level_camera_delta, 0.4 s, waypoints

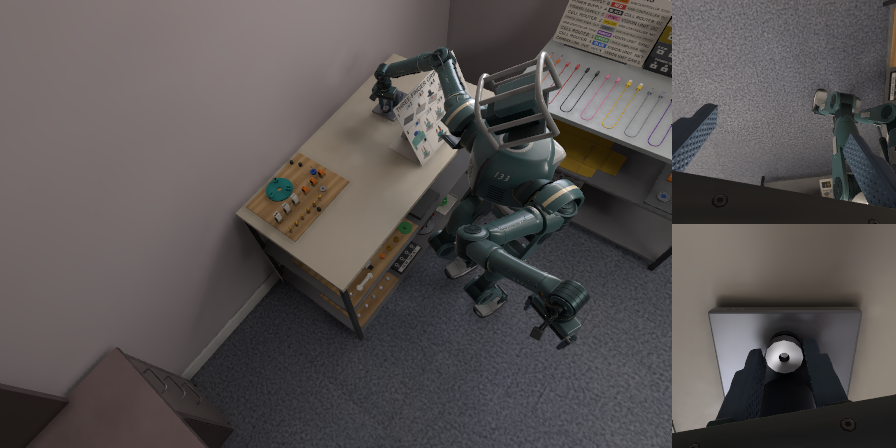R 13 1509 1520, 2 100 -1, -89 2 45, 34. L 373 1170 333, 0 100 0, -48 0 88, 110. Base. Camera 1548, -13 85 50, 99 15 0

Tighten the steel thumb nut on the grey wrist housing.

R500499499498424501492 L500500500
